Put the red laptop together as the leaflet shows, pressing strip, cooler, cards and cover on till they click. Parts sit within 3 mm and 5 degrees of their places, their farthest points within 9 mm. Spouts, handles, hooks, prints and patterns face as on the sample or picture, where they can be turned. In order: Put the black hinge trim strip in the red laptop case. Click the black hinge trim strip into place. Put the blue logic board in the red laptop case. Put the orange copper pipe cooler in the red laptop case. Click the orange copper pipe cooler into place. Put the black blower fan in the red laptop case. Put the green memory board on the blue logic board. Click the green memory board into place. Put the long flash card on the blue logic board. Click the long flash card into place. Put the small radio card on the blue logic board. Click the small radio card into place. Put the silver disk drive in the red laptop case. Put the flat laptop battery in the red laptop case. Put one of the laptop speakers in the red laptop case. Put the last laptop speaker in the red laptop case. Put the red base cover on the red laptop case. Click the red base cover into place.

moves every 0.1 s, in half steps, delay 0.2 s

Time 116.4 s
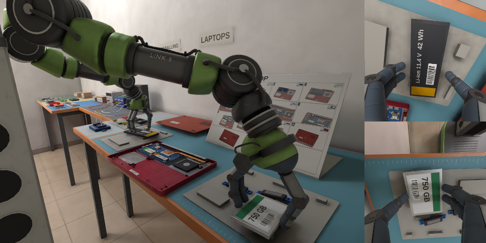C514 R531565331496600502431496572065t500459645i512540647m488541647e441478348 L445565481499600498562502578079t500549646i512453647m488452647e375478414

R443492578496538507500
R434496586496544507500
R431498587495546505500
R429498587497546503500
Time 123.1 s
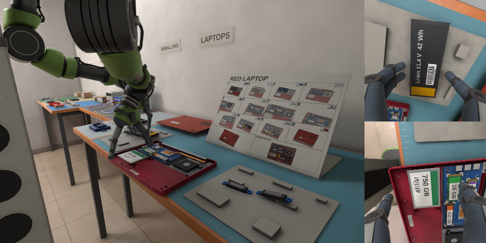C514 R450566415502600501573498568126t500425645i512574647m488574647e465481346 L445565481499600498562502578079t500549646i512453647m488452647e375478414

L500516498
L498512499
L500510498
hold
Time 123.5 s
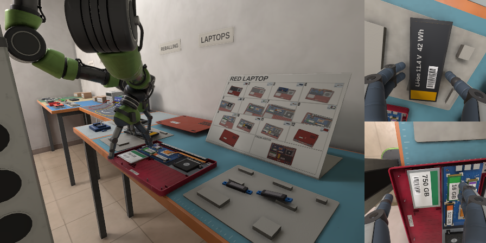C514 R450566415502600501573498568126t500425645i512574647m488574647e465481346 L445568481498600498562503578079t500549646i512453647m488452647e376478415

L500502498
hold
hold
Lt500492500i500508500m500508500
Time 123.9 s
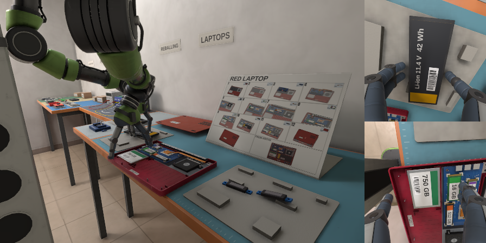C514 R450566415502600501573498568126t500425645i512574647m488574647e465481346 L445570481498600498562503578079t500549646i512453647m488452647e376478415

Lt500488500i500512500m500512500
Lt500493500i500506500m500506500
Lt500498500i500501500m500500499
Lt500493499i500504499m500503499
Lt500488498i500508499m500508499
hold
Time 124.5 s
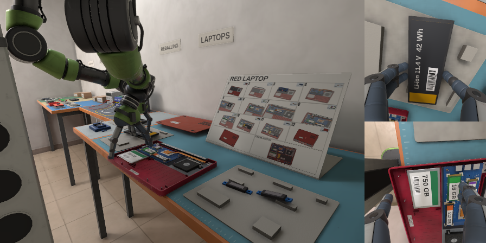C514 R450566415502600501573498568126t500425645i512574647m488574647e465481346 L444570481498600498562503578065t500541645i512459647m488458646e376478415

Lt500486498i500513499m500512499
Lm500513499
hold
Lm500512499
hold
R500498498t500504500i500496500m500496500
R505490495t500512500i500488500m500488500 L500490498
R512484489t500512500 L500480498500500498500
R528482479501500498500t500511499i500490499m500490499 L501470496500498498500
R543486467501500496500t500511499i500490499m500490499 L502468489500492498500
R559492453501500496500t500512500i500489500m500489500 L504470481500484498500
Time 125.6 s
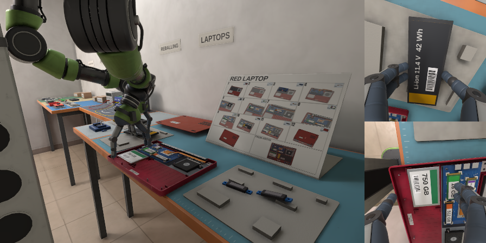C514 R450565415501600501573498568111t500435646i512564647m488563647e465481345 L445569481498600498562503578065t500541645i512459647m488459646e376478415

R571496446501500494500t500513500i500488500m500488500 L507476471501476498500
R576498440t500513496i500488498m500488498 L511484460501466498500
R578500440501500494500t500512492i500488494m500488494 L513492452500458498500
R578500440501500494500t500514485i500487488m500487488 L516496449499454496500
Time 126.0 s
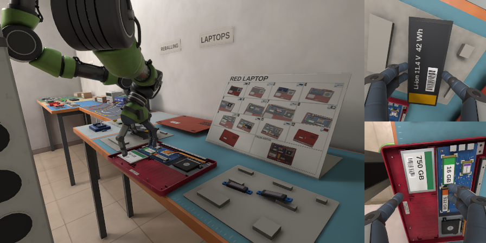C514 R461563407504600502573496568081t500451645i512549647m488549647e463480336 L446564478500600498554502584065t500541645i512459647m488459646e372477414

R578500440498500492500t500512488i500488486m500488486 L518496448499452496500
R579498442498500492500t500511492i500489490m500489490 L518496448501450496500
R579498444498500492500t500510497i500490495m500490495 L518496448500450498500
R579500442500500492500t500511499i500490498m500491498 L518496448500450498500
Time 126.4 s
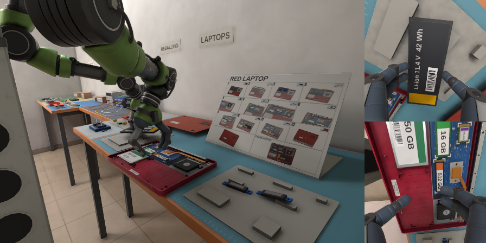C514 R473563398506600502573494568051t500466632i512534636m488534636e460479331 L448563470502600498533502594065t500541645i512459647m488459646e369477418

R579500442t500501499i500498499m500498499 L516496447498452499500
R580500441498498492500t500503499i500497499m500497499 L516496447497452497500
R580500441t500504500i500497500m500497500 L516496447497452497500
R581500443497500495500t500504500i500495500m500495500 L516496447497452497500
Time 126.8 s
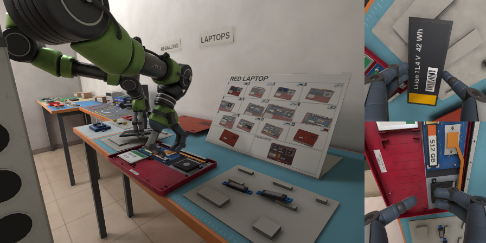C514 R488563387510600502573492568031t500476629i512524630m488524630e453478329 L451563460504600498501501600065t500541645i512459647m488459646e370478425

R579500444497500495500t500504500 L516498447498452499500
R581500445495500495500t500501500i500500501m500500501 L518496446496452499500
R581500443t500503499i500498500m500498500 L516496447495452497500
R581500445493500498500t500501500i500498500m500497500 L516496447495452497500
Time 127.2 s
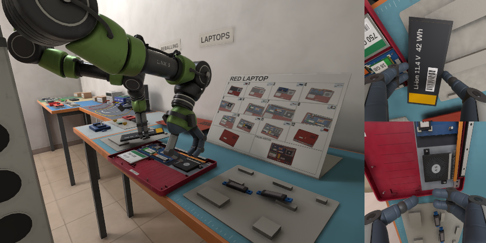C514 R502563377512599500572491569022t500480629i512520630m488520630e450478333 L454563451507600499473503596065t500541645i512459647m488459646e375479429

R581500443492500500500t500502499i500498499m500498499 L516496447495452497500
R583500445492500500500t500500501i500498500m500498500 L516496447495452497500
R583500445492500500500i500499500 L516496447495452497500
R583500445490500500500t500499501 L514496447493452498500
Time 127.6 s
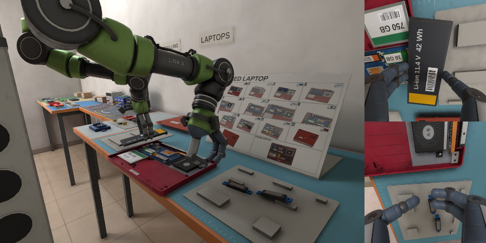C514 R516563368512599497572493569019t500482629i512518630m488518630e453480339 L457562442509600499447506584065t500541645i512459647m488459646e380480430

R581500445490500500500 L516496449493452496500
R581506445490500500500 L514498447493452498500
R578512448492500500500 L516498447493452498500
R571518452494500499500 L514498447493452498500
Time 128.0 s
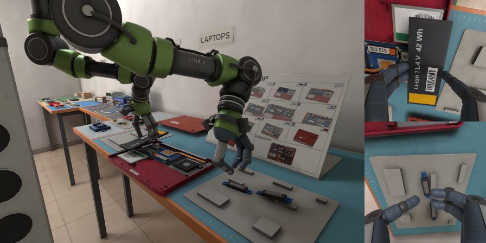C514 R528564360511599493572497569019t500481630i512518630m488517630e459480344 L460562434511599499427509568065t500541645i512459647m488459646e384480431

R558522459494500499500 L516496447493452498500
R542520469 L514496447494452499500
R528516479 L514496447494452499500
R516510488498500499500 L514498447494452499500
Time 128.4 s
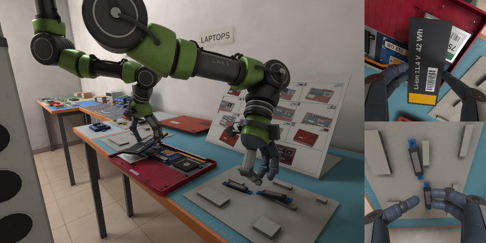C514 R542567350511599489572500569019t500481630i512518630m488517630e472480348 L463562424513599499410513541065t500541645i512459647m488459646e390481430

L514498449494452501500
L514498449492452502500
R498498500 L514498449493452504500
L516498447495452503500
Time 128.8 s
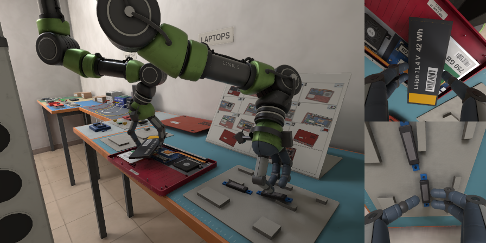C514 R545569348511599487572501569019t500481630i512518630m488517630e475480349 L466562416514599500402513517065t500541645i512459647m488459646e394481430

L516498447495452503500
L516498447495452503500
L514500449495452505500
L514500447495452505500
